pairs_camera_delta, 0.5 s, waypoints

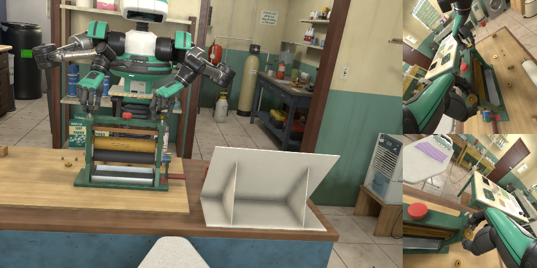R -392 -90 1246, -12 95 30, -25 26 -93, 25, tips 15 27 124, 24 66 126, 6 67 125, -10 40 66, -21 39 59. L -146 -71 1283, -12 94 31, 89 -4 46, 26, tips 15 -27 124, 24 -68 125, 6 -67 125, -9 -40 66, -21 -39 59. Base. Camera 630, 12 -94 -31

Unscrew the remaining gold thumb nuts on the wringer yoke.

R: position x=+0 y=+1 z=-1 rotation rx=-0.2 ry=+3.2 rz=+1.4 grip=-20 thumb thumb_x=+2 thumb_y=+19 thumb_z=-6 index index_x=-1 index_y=-10 index_z=-3 middle middle_x=+0 middle_y=-8 middle_z=-3 ring ring_x=+0 ring_y=+0 ring_z=-3 little little_x=+0 little_y=+0 little_z=-3 | L: position x=+0 y=+0 z=-1 rotation rx=-0.5 ry=+2.9 rz=+1.2 grip=-20 thumb thumb_x=+0 thumb_y=-11 thumb_z=-3 index index_x=+0 index_y=+5 index_z=-1 middle middle_x=+0 middle_y=+6 middle_z=-2 ring ring_x=+0 ring_y=+0 ring_z=-2 little little_x=+1 little_y=-1 little_z=-2 | base forward=+0 left=+0 turn_left=+0.0
